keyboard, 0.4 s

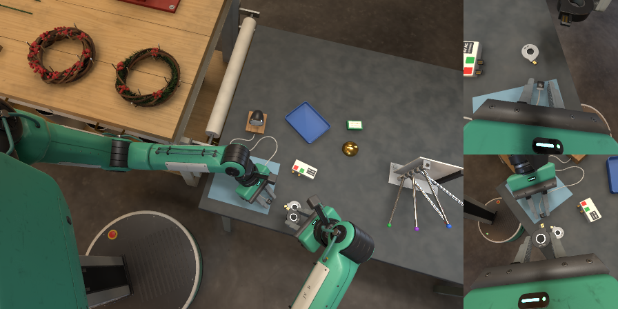R 177 850 113, -37 86 36, 70 0 71, 38. L 117 953 183, 50 78 -38, -61 1 -79, 29. Camera 1850, 0 94 33, 100 0 0

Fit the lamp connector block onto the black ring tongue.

R> x10 L> r3 x22
